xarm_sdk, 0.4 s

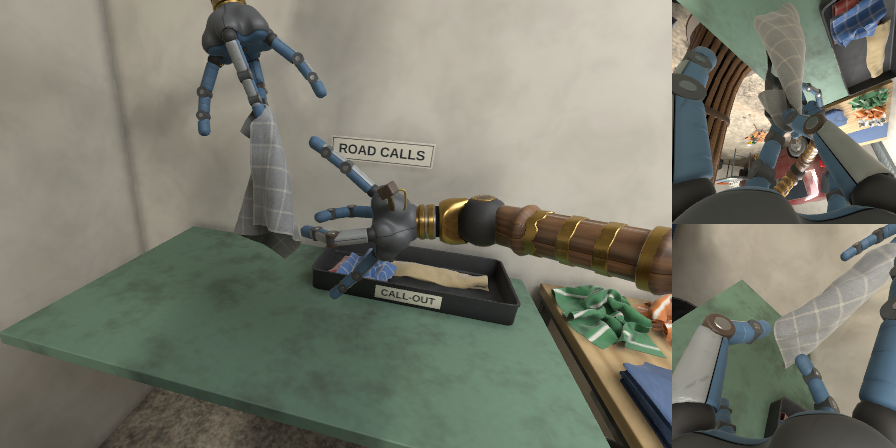R 508 -26 259, 0 98 -17, 100 0 0, 55, tips 0 -38 179, 146 0 158, 0 37 179, -146 0 158. L 552 107 450, -17 -38 -91, 96 14 -24, 0, tips 0 10 182, 115 0 177, 0 -8 183, -115 0 177. Base. Camera -42 -196 485, 90 22 -36, 26 -96 6
right.set_servo_cartesian([507.9, -25.7, 259.1, 179.3, -79.9, 90.8])
right.set_gripper_position(239)
right.move_thumb(0.0, -37.5, 179.2)
right.move_index(145.5, 0.0, 157.8)
right.move_middle(0.1, 37.0, 178.8)
right.move_ring(-145.6, 0.0, 157.6)
left.set_servo_cartesian([552.4, 107.4, 449.7, -165.3, 20.3, 103.3])
left.set_gripper_position(0)
left.move_thumb(0.0, 10.5, 182.2)
left.move_index(115.2, 0.2, 177.1)
left.move_middle(0.1, -7.8, 182.8)
left.move_ring(-115.3, 0.1, 177.0)
base.move(0.0, 0.0, 0.0)

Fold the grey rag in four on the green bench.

right.set_servo_cartesian([502.9, -24.7, 258.9, 179.8, -79.9, 86.5])
right.set_gripper_position(187)
right.move_thumb(0.0, -33.0, 177.7)
right.move_index(144.2, 0.0, 159.1)
right.move_middle(0.1, 31.5, 177.3)
right.move_ring(-144.5, 0.0, 159.2)
left.set_servo_cartesian([552.5, 107.5, 449.7, -165.3, 20.3, 103.2])
left.move_thumb(0.0, -7.5, 172.3)
left.move_index(115.9, 0.2, 176.9)
left.move_middle(-0.4, 16.0, 170.1)
left.move_ring(-115.9, 0.1, 177.3)
base.move(0.0, 0.1, 0.0)
